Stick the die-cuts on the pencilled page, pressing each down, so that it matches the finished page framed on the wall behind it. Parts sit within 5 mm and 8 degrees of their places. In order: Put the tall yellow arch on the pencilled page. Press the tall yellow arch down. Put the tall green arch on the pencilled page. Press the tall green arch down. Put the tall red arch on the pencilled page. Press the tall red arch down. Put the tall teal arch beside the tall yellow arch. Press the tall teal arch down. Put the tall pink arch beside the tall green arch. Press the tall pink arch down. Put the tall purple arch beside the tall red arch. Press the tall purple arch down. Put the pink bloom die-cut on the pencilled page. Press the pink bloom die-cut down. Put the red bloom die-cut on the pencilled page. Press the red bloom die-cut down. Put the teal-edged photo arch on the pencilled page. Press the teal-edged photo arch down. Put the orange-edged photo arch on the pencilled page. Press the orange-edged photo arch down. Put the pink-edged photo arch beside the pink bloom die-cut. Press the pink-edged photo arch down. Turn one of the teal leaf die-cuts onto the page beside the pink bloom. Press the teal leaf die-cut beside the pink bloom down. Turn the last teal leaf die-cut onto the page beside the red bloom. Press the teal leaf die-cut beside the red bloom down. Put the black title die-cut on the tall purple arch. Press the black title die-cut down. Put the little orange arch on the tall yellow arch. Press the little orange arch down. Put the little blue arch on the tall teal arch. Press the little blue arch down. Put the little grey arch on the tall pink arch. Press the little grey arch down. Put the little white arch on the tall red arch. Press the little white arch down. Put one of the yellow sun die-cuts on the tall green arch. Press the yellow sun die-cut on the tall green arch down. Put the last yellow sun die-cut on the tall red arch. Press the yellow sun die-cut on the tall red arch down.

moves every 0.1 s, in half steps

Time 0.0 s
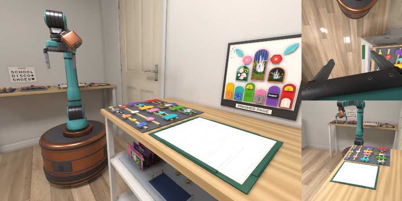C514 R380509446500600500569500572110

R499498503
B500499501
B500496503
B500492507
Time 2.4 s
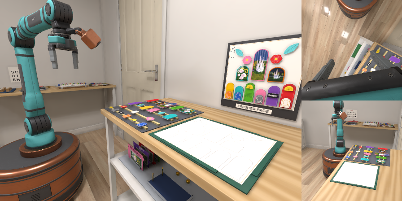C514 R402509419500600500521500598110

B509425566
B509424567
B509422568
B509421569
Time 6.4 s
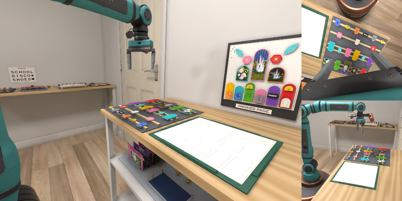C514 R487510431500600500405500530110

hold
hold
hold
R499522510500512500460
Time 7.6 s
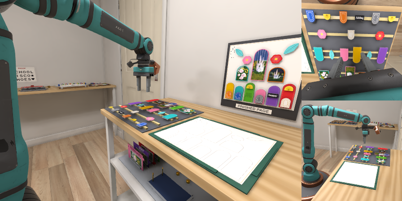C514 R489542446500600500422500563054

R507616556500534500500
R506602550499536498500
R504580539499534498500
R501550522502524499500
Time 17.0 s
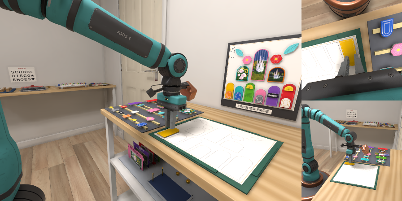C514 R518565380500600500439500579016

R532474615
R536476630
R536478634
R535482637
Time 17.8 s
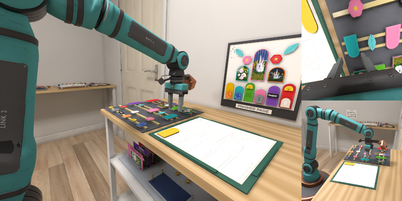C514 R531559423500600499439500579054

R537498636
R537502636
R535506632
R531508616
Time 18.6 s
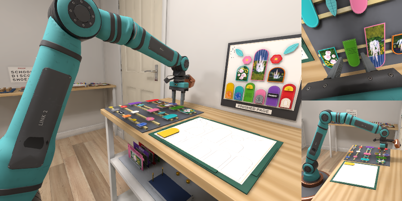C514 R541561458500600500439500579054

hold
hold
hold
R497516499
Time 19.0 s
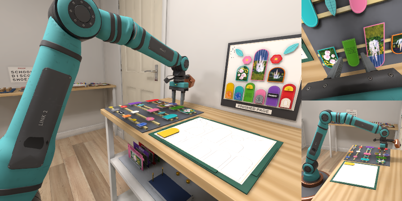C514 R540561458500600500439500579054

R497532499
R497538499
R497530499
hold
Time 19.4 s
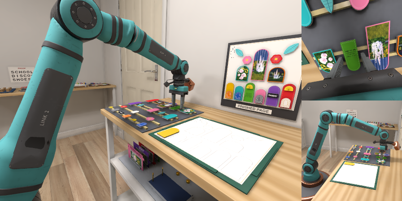C514 R540567458500600500439500579054

hold
hold
R499498498500500500483
hold
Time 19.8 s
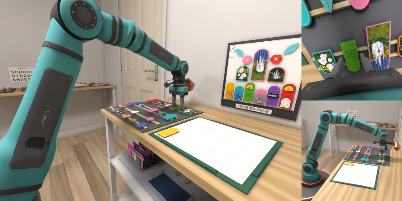C514 R540567458500600500439500579041

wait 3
R497498499500500500494
hold
hold
R497484499
R497472495
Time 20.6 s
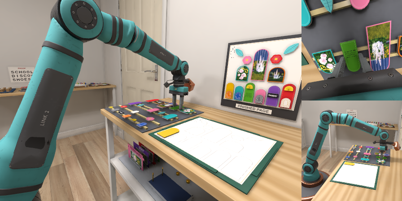C514 R540567458500600500439500579041

R496466470
R494468439
R490474399
R488476373
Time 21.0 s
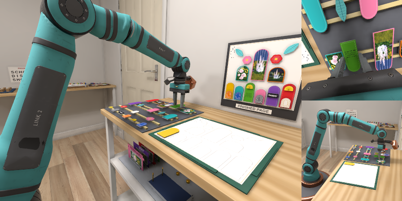C514 R540562451500600500439500579041

R487478357
R487482350
R487486350
R487488350
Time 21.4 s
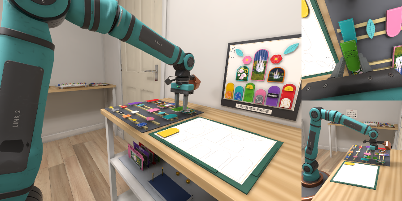C514 R538560424500600501439499579041

R487492350
R487494350
R487498350
R487502350
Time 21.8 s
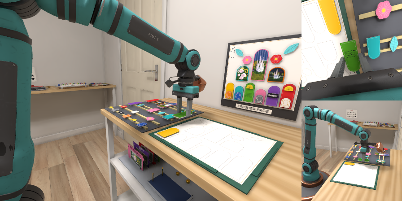C514 R536559400500600501439499579041

R487506350
R488508352
R488510352
R487514355
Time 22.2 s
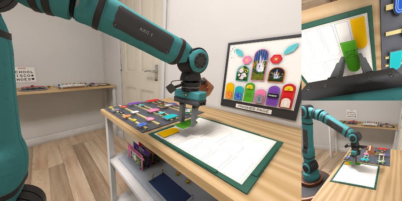C514 R535561376500600501439499579041

R487516371
R491516397
R494512434
hold
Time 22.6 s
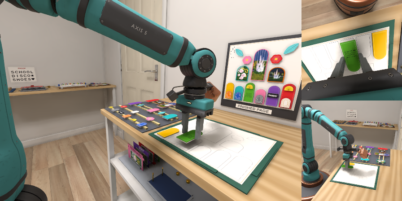C514 R533564360500600500439500579041

hold
hold
hold
R497508499
R496520498
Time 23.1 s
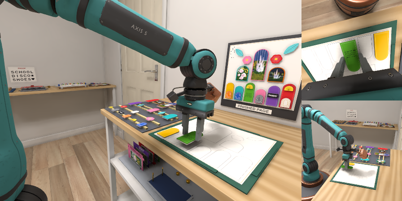C514 R533564359500600500439500579041

R496528498
R497524499
R497514499
R497504499502502499510
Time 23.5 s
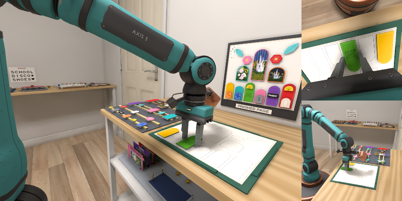C514 R533569359500600500439500579041

R499500498502502499507
hold
R499498498
R497496499
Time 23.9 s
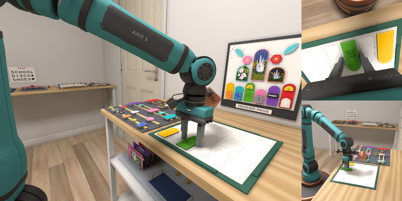C514 R533569359500600501439500579048

R497488499
R497480499
R499480498
R499486498499500498468
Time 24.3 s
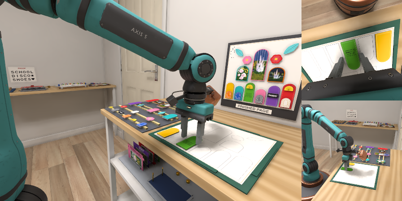C514 R533567359500600501439500579048

hold
R499498498
R499502498
R499508498
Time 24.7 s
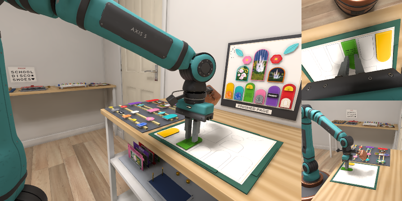C514 R533567359501600500439500579016

R497510499
R497512499
hold
hold
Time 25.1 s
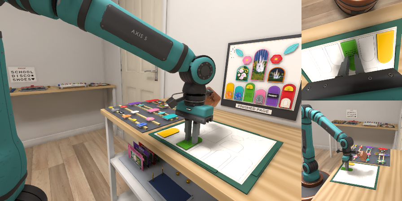C514 R533568359501600500439500579016

hold
R497488499
R498474504
R491468528
R485470557500500500538
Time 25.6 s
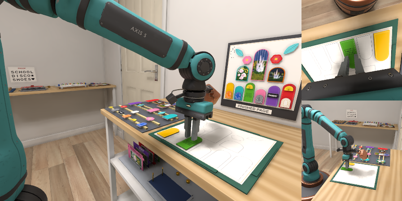C514 R533566360501600500439500579016

R475478596
R470480619
R465482636
R464482641
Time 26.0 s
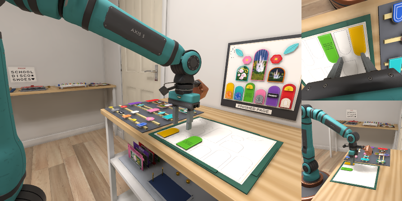C514 R529562377500600499439501579054

R463484644
R463484644
R463486644
R463488644
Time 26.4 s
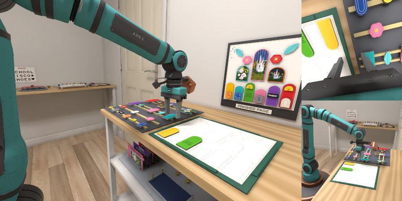C514 R523560403500600499439501579054

R463490644
R463490644
R463490644
R463492644
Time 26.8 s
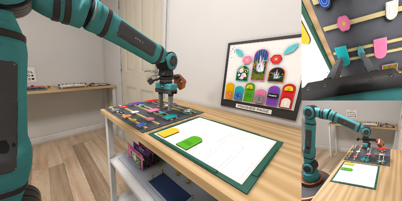C514 R518559424501600499439501579054

R462494645
R462496645
R463496644
R463496644
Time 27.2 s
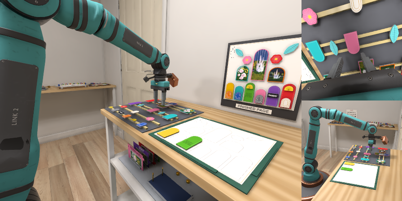C514 R511559450500600499439501579054

R463498644
R463500644
R462502642
R462502642
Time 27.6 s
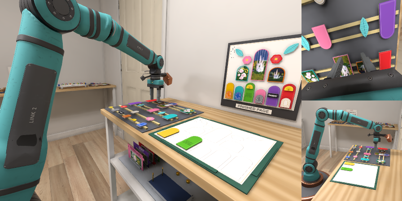C514 R506559474500600499439501579054

R462504642
R465506638
R469508622
R474508598
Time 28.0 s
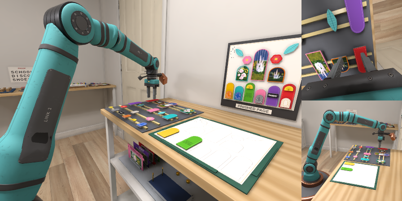C514 R500560496500600499439501579054

R484504560
R491500528
hold
R498496501
hold
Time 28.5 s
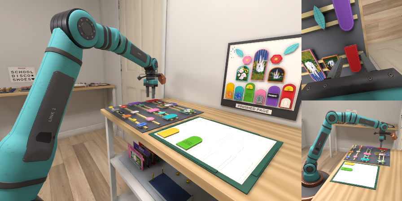C514 R499561502500600500439500579054

hold
hold
R497514499500498500500
R497530499
R497538499
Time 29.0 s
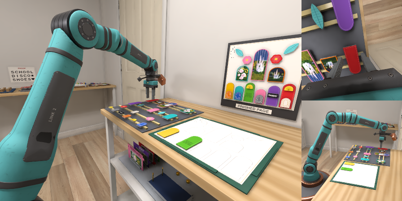C514 R499564502500600500439500579054

R499532498
hold
hold
hold
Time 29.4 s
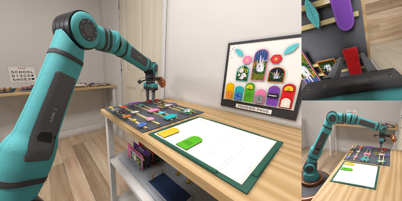C514 R499567502500600500439500579054

R497498499500500500483
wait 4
R499498498500500500494
hold
hold
R499484498
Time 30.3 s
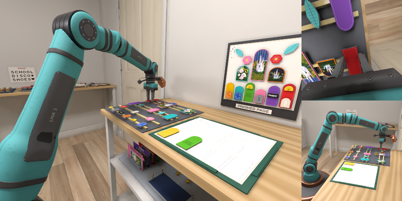C514 R499567502500600500439500579041

R500474496
R506468471
R514472441
R527478403
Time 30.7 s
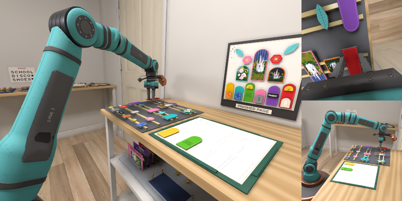C514 R500563497500600500439500579041

R535482378
R539484364
R540486359
R540488359
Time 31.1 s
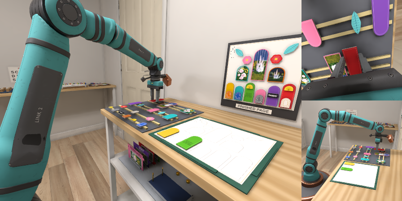C514 R507561475500600500439500579041

R540488359
R540490359
R539490357
R539492357
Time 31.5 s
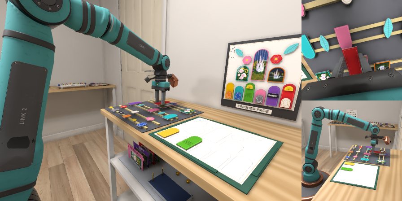C514 R513560455500600500439500579041

R539492357
R540492359
R540494359
R540494359
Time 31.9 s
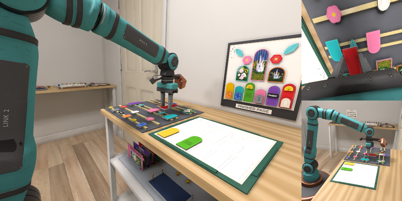C514 R521559429500600500439500579041

R539494357
R539496357
R539498357
R542498358
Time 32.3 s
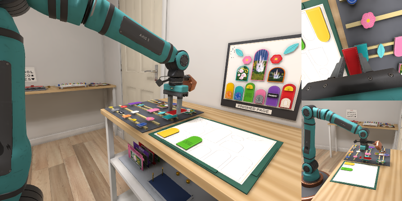C514 R528559406500600500439499579041

R542500358
R542500358
R540502359
R540502359
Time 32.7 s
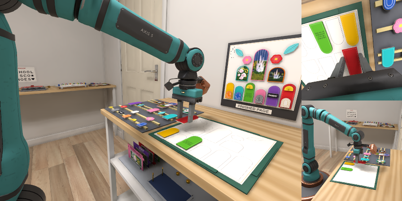C514 R534560386500600500439499579041

R542502358
R542502358
R542504358
R541506356
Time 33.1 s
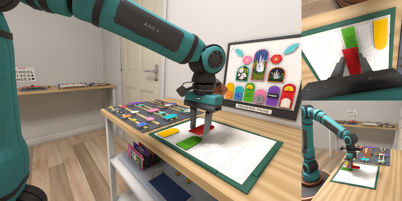C514 R542561360500600500439499579041

R541506356
R542508358
R541510360
R535512378
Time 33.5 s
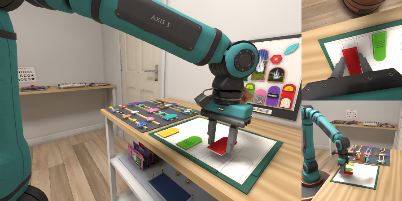C514 R549562337500600500439500579041

R528510401
R518506439
R510502469
hold
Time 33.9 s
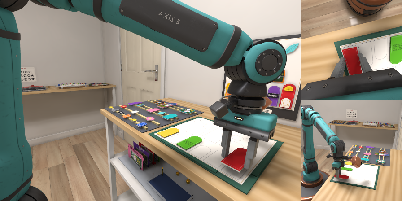C514 R552564327500600500439500579041

hold
hold
R497508499
R497520499
R497526499
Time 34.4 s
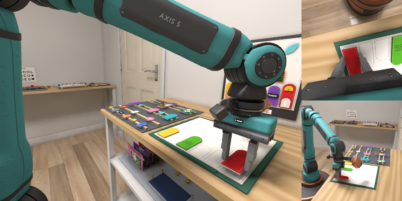C514 R552566327500600500439500579041

R498524501
R497514499
R497506499502498499510
R499500498502498499507
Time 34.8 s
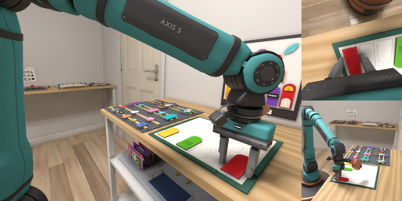C514 R552569327500600500438500579051

R499496498
R499488498500500500500
R500480500
R505480504
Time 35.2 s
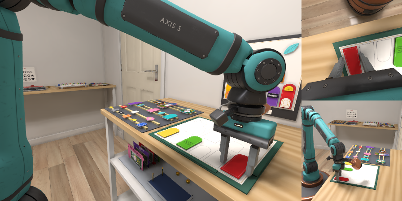C514 R552567327500600500438500578048

R513484511500500500468
R522494517
R526498522
R521504516
